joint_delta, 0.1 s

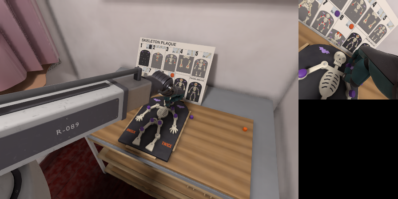R joints -4 73 86 8 -37 -14, 696 72 827, 0 -1 -100, 98 22 0, 0, tips 18 34 104, 18 63 105, 6 35 81, -8 30 73, -18 32 66. Torso joints 691. Base. Camera 228 -307 1382, 49 57 -66, 72 -69 -6

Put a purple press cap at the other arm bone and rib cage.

R467492483525502469500t500502500i500499499m500500501r500500500l501500501 B500500500
